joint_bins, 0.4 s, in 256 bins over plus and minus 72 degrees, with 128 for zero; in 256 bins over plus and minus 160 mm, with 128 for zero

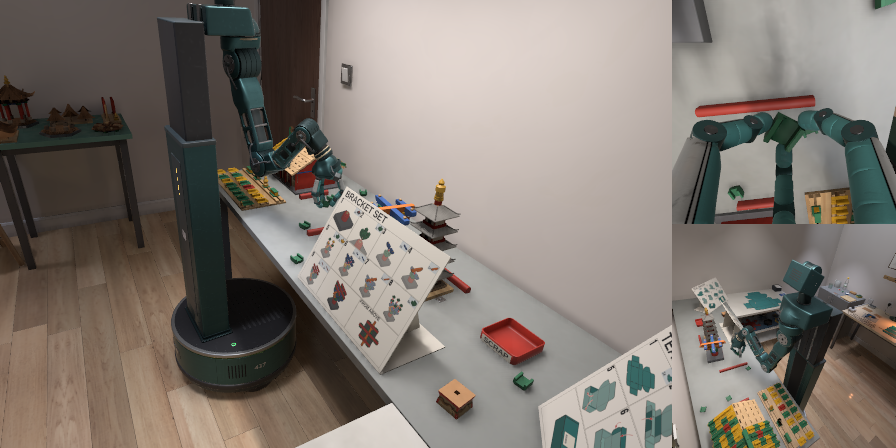R joints 75 13 122 20 -99 156, 213 -360 128, -1 -1 -100, -74 67 0, 31, tips 0 -22 152, 22 13 152, -21 12 152. Torso joints 638. Base. Camera -503 -1500 729, 50 74 -45, 84 -53 5

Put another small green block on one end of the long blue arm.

114 159 96 137 124 115 28 128 128 128 128 128 128 129 129 128 128 128 128 128
